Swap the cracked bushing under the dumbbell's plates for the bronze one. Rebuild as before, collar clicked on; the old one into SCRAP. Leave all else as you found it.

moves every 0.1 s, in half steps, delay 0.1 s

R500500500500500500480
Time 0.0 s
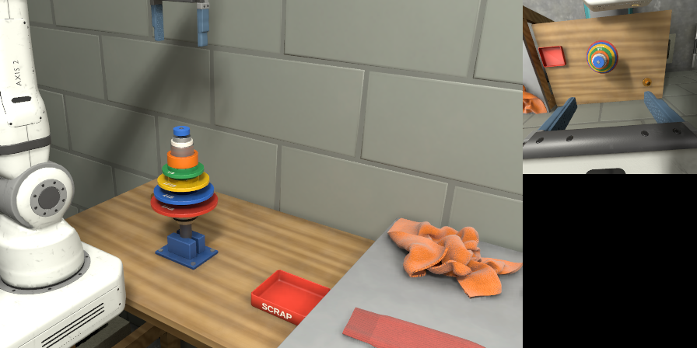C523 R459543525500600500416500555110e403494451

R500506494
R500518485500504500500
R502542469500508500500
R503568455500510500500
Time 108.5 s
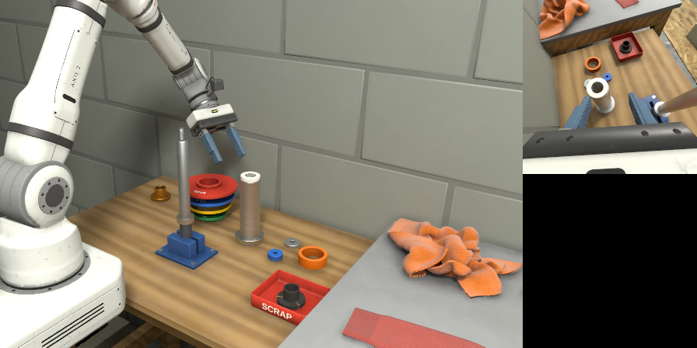C523 R484611534547574452428500430060e425508497

R426522594501476497500
R427528589501476497500
R425534585500474496500
R426540583498476494500
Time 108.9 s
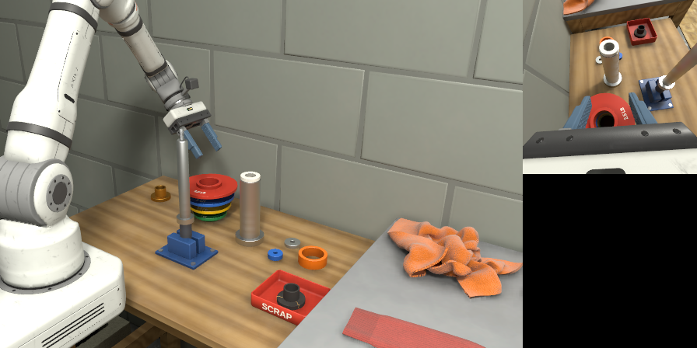C523 R469615553556573461441502419060e418512507

R425546581498476494500
R426552576498476494500
R426556572497476493500
R427564569497476493500
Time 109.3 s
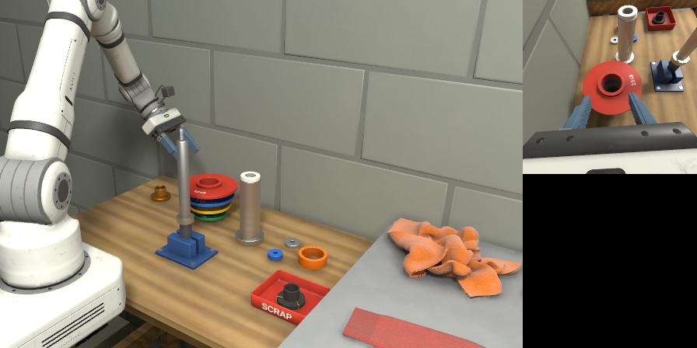C523 R453624569565570470456502410060e409520518

R429570564495476493500
R432574556494476492500
R440574549494480492500
R457564533497484493500
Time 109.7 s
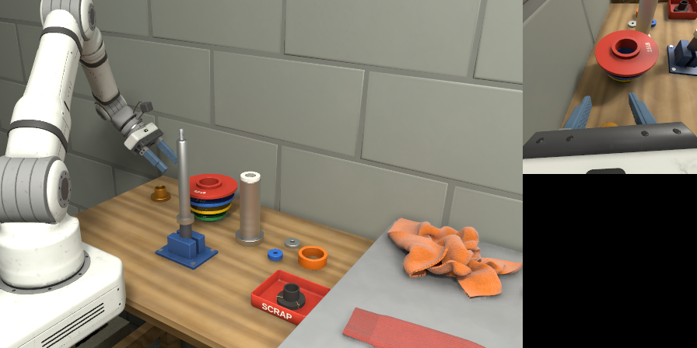C523 R439637582573565479471501404060e400532530

R477546518498488496500
R492524506
R499510503500498500500
hold
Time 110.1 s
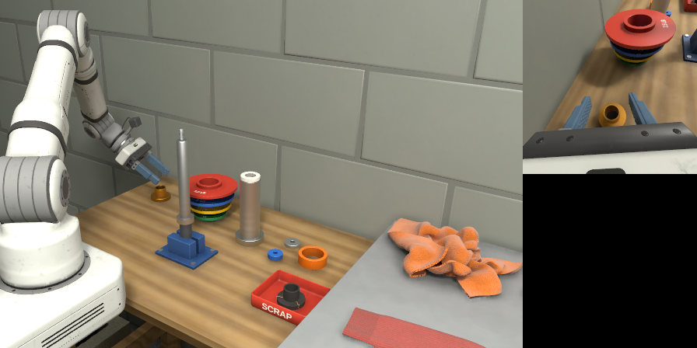C523 R433647587577562484480500402060e395540535

hold
R499498498
R497506499
R493520499
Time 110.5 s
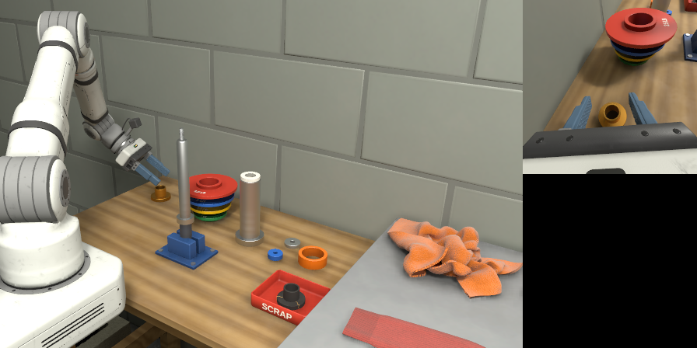C523 R433647587577562484480500402060e395541535

R493534499
R495542498
R497538499
R500528500
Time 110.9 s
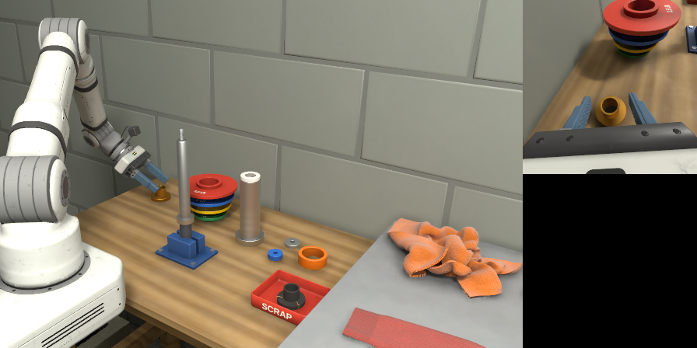C523 R432654586577562484480500402060e394544538

R500514500500500500460
R500506500500500500460
R500502500500500500460
R500502500500500500460
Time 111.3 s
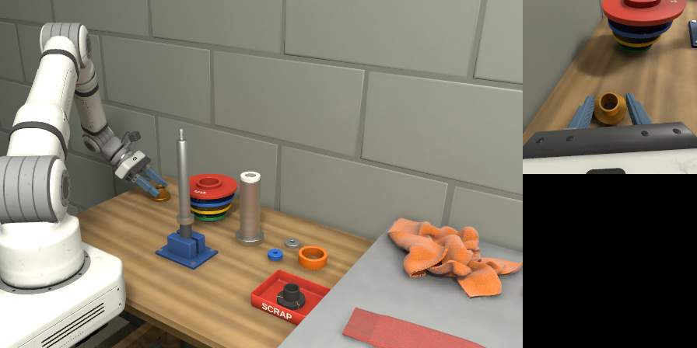C523 R432657586577562484480500402047e394547539

R500500500500500500460
R500500500500500500466
hold
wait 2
R499484498
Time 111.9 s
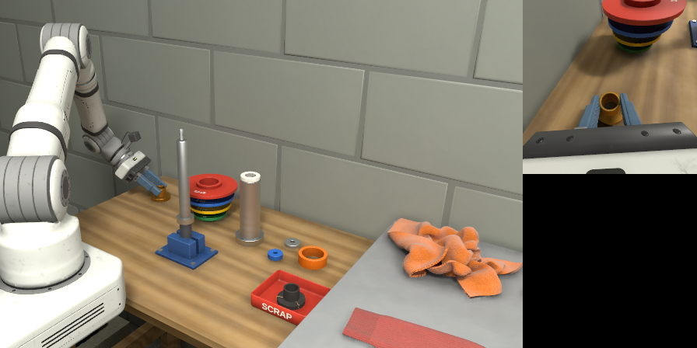C523 R432657586577562484480500402032e394547539

R501466497
R502440490501504502500
R506424478501508502500
R512410462501512502500
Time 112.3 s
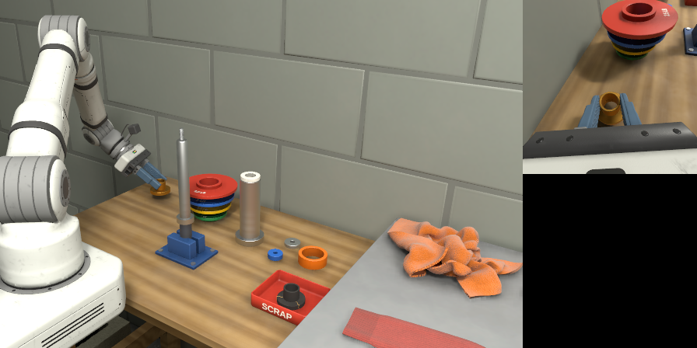C523 R432650585576562483478500402032e394543537

R519400451501514502500
R522398443501516502500
R524398438501518502500
R523402436500518500500
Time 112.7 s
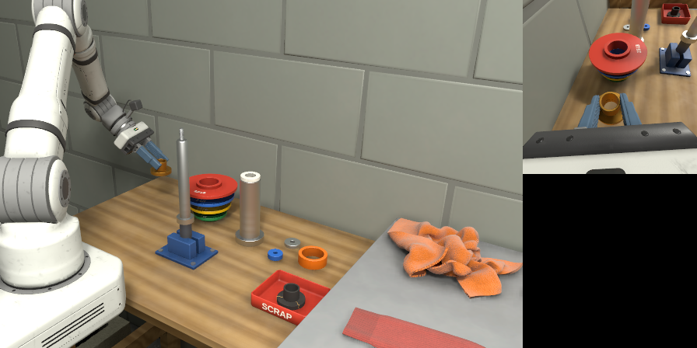C523 R436631575573564476469500405032e398528526

R524402434500516500500
R525406429500516500500
R526406426500516500500
R528410426498518501500
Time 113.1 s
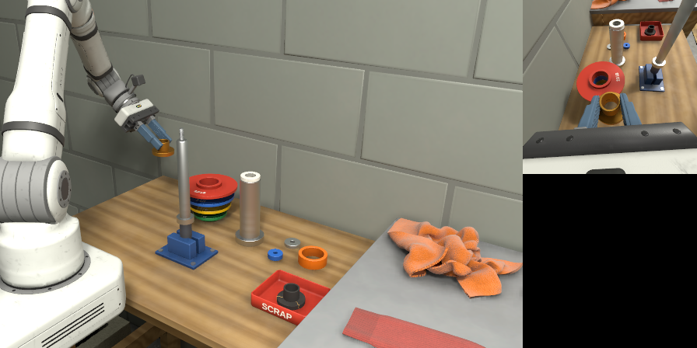C523 R441612562570564468458500409032e402514512

R529412425498518501500
R530414422499516498500
R531418418499516498500
R531422413499516498500
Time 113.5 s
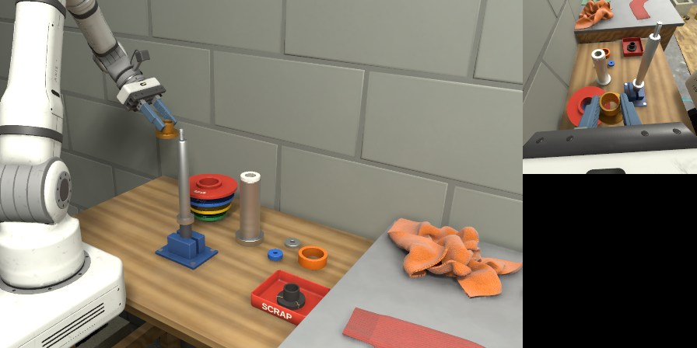C523 R447594547566564461448500414032e405504495

R535426412497516499500
R535432407497516497500
R536438405497516497500
R537452402498516496500
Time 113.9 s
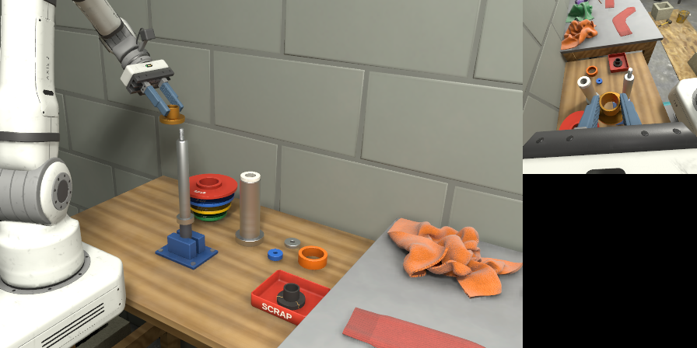C523 R455579526561563452438499421032e407497474

R538466404498516496500
R529492425498512496500
R519514453497508499500
R509536479497504499500
